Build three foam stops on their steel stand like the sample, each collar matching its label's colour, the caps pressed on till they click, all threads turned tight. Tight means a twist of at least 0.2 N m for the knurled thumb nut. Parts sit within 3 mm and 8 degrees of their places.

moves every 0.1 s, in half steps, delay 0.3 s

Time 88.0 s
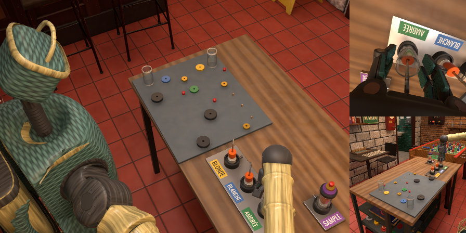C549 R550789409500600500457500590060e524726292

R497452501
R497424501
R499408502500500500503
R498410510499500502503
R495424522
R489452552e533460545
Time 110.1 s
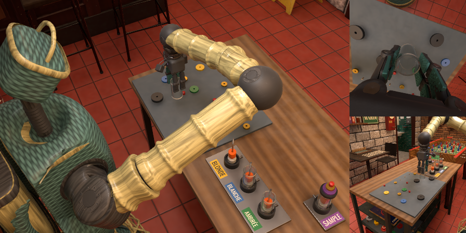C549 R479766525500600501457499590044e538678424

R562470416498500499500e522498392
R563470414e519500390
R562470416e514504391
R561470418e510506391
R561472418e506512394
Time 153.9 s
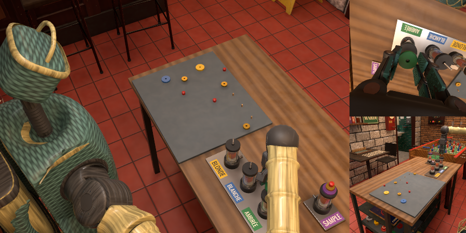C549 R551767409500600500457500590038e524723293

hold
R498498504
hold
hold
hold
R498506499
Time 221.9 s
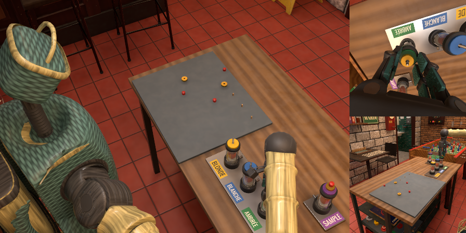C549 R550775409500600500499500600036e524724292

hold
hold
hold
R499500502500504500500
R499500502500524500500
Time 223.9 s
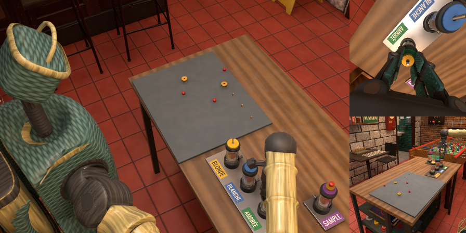C549 R550775409500600500567500574025e524725293

hold
hold
R497500501500542500500
R497500501500580500500
R497498503500562500500
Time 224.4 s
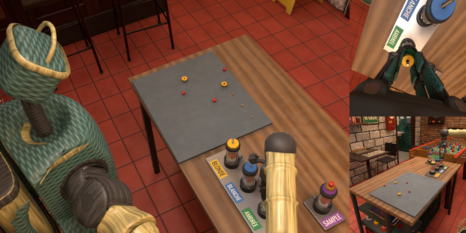C549 R550774409500600500579500561025e524725292

R497498501500526500500
hold
hold
R497498501500502500517
hold
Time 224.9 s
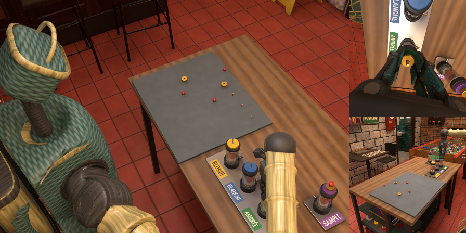C549 R550775409500600500595500531025e524725292

hold
hold
R499500502
hold
hold
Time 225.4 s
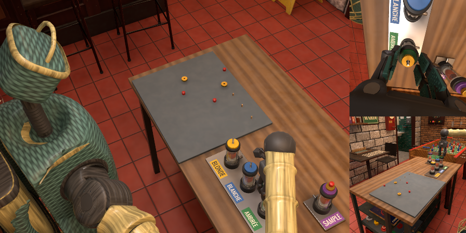C549 R550775409500600500595500530042e524725292

R500478500
R498456504
R497444516500496500500e513488514
R495448533500490500500e522476529
R490468563500482500500e537456551
R485484591500474500500e550442576
R483498606499470502500e555440591
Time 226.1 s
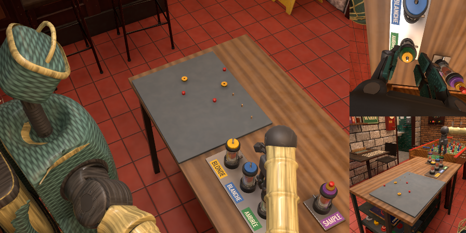C549 R550764413500600500594500533042e526721296

R481500609500468500500e552448596
R481502610500466500500e550452602
R481506610502466501500e544456606
R483512610502466501500e538462603
R481520610503466499500e535474606
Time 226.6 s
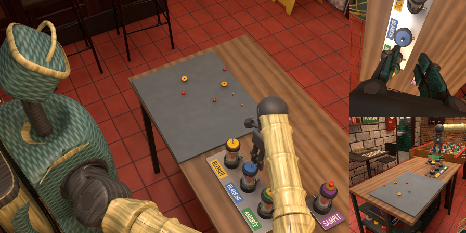C549 R546762437500600499583500555042e541706321

R482526608503466499500e532484607
R485530607502466501500e528488608
R485532607502464501500e523490610
R483532606503466499500e518498610
R483532606503466499500e515506607
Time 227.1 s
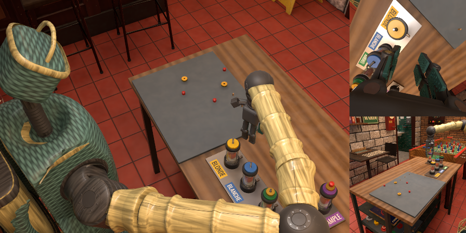C549 R541768469499600499559501581042e550699351

R483534606503466499500e512510610
R485536607503466499500e507514612
R486534605501466498500e502514607
R483534606503466499500e497518608
R483534606503466499500e493518603
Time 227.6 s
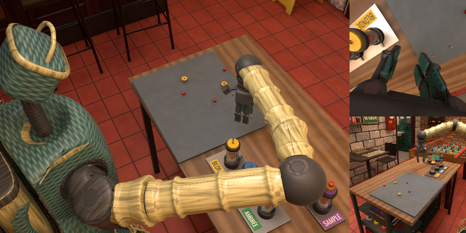C549 R537777498500600499530501595042e554700381

R484534604503466499500e488522604
R486532605503466499500e484526602
R486534605501466498500e480530602
R486534603501466498500e476534603
R484534604503466499500e471532598
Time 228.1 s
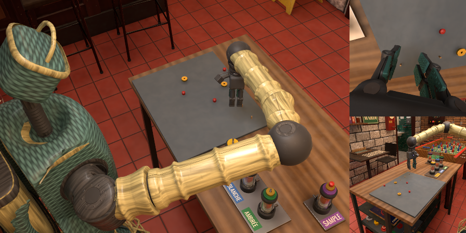C549 R533786527500600500498500600042e551705411

R484534602503466499500e467530592
R487532592503466499500e467534588
R489530580503468499500e468532574
R495526557503472499500e475524553
R498520536501478498500e482516532
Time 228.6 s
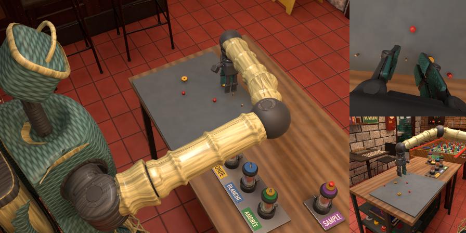C549 R528795555499600499466500594042e543714438

R500512520501488498500e491512516
R498508510501494498500
R500506504
hold
hold
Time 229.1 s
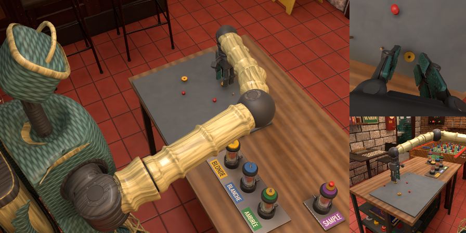C549 R527800564500600499451500587042e538719448

hold
hold
hold
R501500498
hold
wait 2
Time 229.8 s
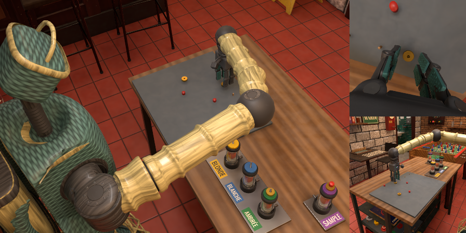C549 R527800565500600500451500587042e538719448

R497512501
R497522501
R498526499
R500520500
R500512500
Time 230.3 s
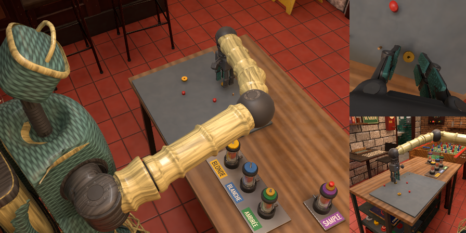C549 R527803565500600500451500587042e538720448

R500506500
hold
R498502499502500501474
hold
R500500500
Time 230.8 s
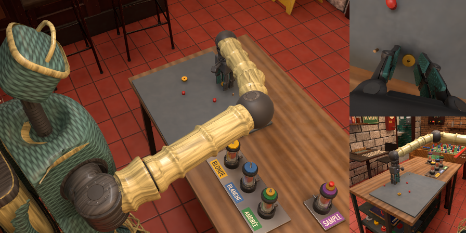C549 R527806564500600500451500587042e538721448

hold
hold
hold
R501478494500496500490e505496493
R501458483500490500500e510482482
R503446458500480500500e521468457
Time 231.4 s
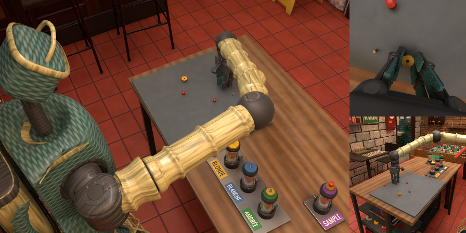C549 R527806564500600500451500587024e538721448

R504446430500470500500e532464431
R509448413500466500500e538468416
R508456405497464501500e536474411
R507460403497462501500e533476408
R507462403497462501500e529480408
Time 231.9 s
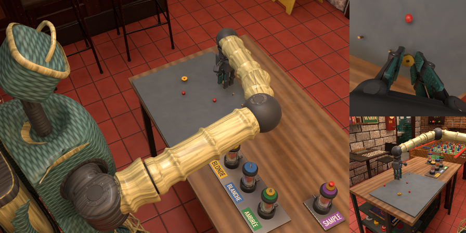C549 R528793551500600501434499575024e545714433

R509460402498462499500e526482404
R510462402498462499500e521482405
R508460401497462501500e517482405
R507460403497462501500e513486403
R509460404497462501500e509488402
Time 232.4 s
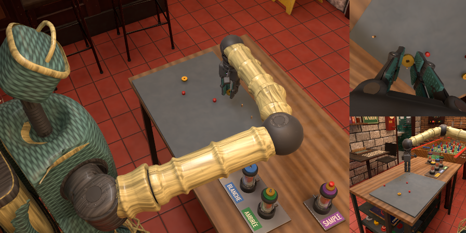C549 R530784527501600501413500550024e553708407

R509462404497464501500e506492405
R509462404497464501500e502492403
R507460403497462501500e499494402
R507460403497462501500e495498400
R507462403498462499500e491500400
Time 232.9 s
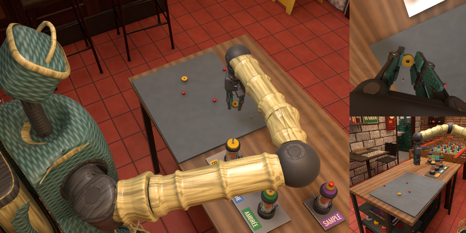C549 R533772498500600501401500514024e555705380

R507464403498462499500e487500399
R508466401497462501500e483504397
R509476397497462501500e480516395
R509490397497462501500e477526397
R509496397498462499500
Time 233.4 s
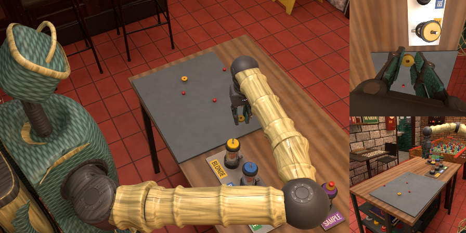C549 R534763474501600501402501481024e552705352

R508500399498464499500
R505504407497466501500
R504508419497468501500
R504516445498478499500
R504520469500488500500
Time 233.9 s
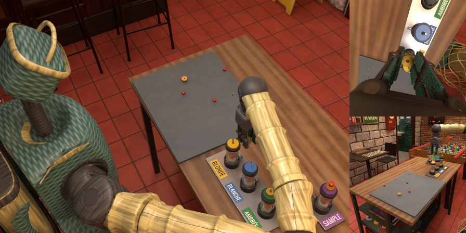C549 R537761444500600501416501446024e543712324

R502518486
R498512495
R498506499
hold
hold
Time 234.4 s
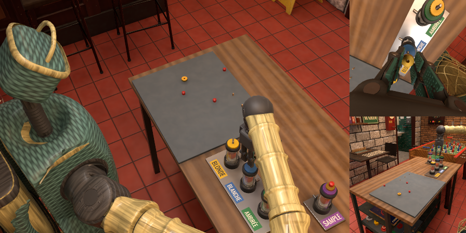C549 R538765435500600501423500437024e539716315

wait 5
R498504504
R498510506
R498516504e503510503
R499518502e502512501
R500528500
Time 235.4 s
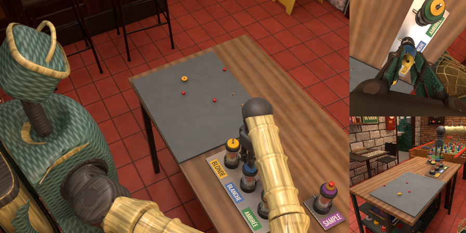C549 R538767435500600500423500437024e540716315

R500538500
R500540500
R500532500499500502500
hold
R500516500
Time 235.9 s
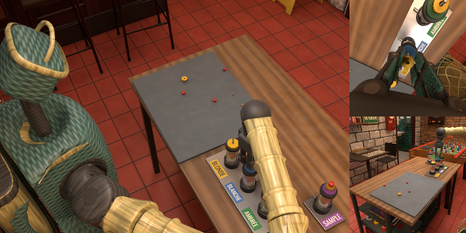C549 R537771435501600500423501437025e540718315

hold
hold
R501502498
R501490498
R500478500
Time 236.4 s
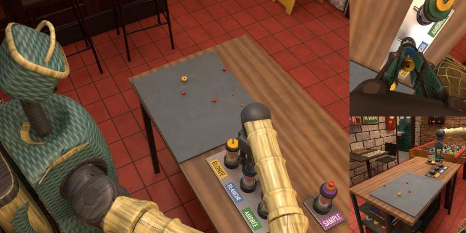C549 R537772436500600500423500437024e540718315

R499470502
R497472501
R499480502
R500490500
hold
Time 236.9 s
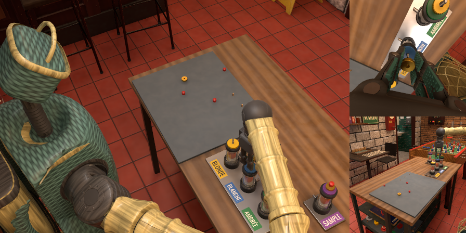C549 R537767435500600500423500437024e540717315

hold
hold
R499502502508500508500
R500504500516500513500
R501504498520500515500
R500504500520500515500
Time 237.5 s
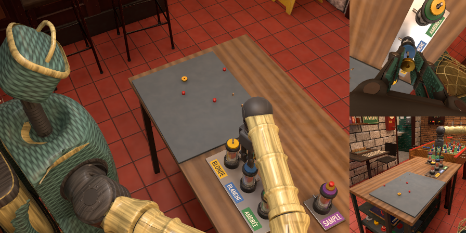C549 R537766435499600501423500437024e539717314

R499502502513500510500
hold
hold
R499512502
R500522500
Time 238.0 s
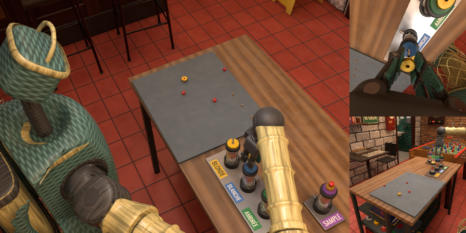C549 R538767435488598515423500437024e535721307

R500522500
R499516502
R497510501
R497508501
hold
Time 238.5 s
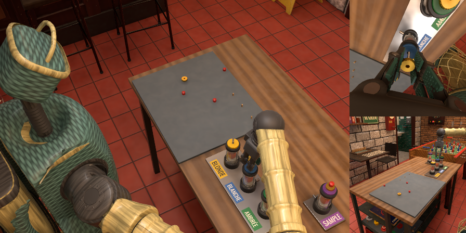C549 R538771435488598515423500437024e535721307

R499504502
hold
hold
R499504502e501506503
R500508500e500510500
